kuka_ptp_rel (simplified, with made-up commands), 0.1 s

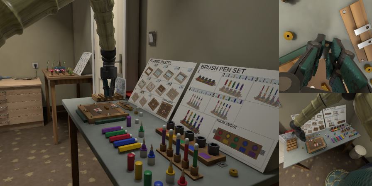R joints 127 -2 42 87 -40 -55 19, 756 139 875, 1 0 -100, 58 -81 1, 14. Torso joints 522. Camera 160 -872 1124, 61 76 -21, 78 -62 2

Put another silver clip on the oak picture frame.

PTP_REL {A1 0.21, A2 1.36, A3 1.48, A4 2.98, A5 -2.25, A6 0.14, A7 -7.03}
GRIP(8.9)
